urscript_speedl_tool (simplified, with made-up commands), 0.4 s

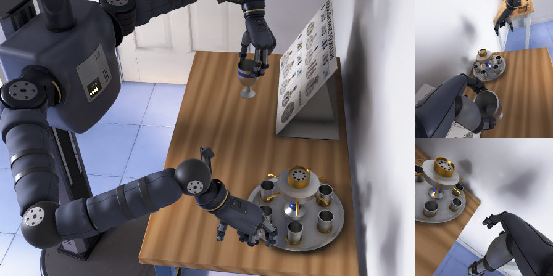R 46 932 684, -1 100 -4, 100 1 -8, 90, tips 15 -6 124, 23 99 126, 6 99 125, -10 40 66, -21 39 59. L 86 841 1206, -23 97 -11, -47 -1 88, 54, tips 15 -12 125, 24 -80 125, 6 -81 125, -10 -43 56, -22 -42 51. Base. Camera 1086, -3 68 74, 100 4 0

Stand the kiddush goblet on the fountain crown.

right: speedl(in_tool([0.000, 0.000, 0.000, 0.00, 0.00, 0.00]), a=5)
right: rq_move(16)
right: set_thumb([0.000, 0.000, 0.000])
right: set_index([0.000, 0.000, 0.000])
right: set_middle([0.000, 0.000, 0.000])
right: set_ring([0.000, 0.000, 0.000])
right: set_little([0.000, 0.000, 0.000])
left: speedl(in_tool([0.073, -0.270, -0.037, 0.21, 0.00, -0.76]), a=5)
left: rq_move(151)
left: set_thumb([0.000, 0.000, 0.000])
left: set_index([0.000, 0.000, 0.000])
left: set_middle([0.000, 0.000, 0.000])
left: set_ring([0.000, 0.000, 0.000])
left: set_little([0.000, 0.000, 0.000])
set_base([0.000, 0.000, 0.000])
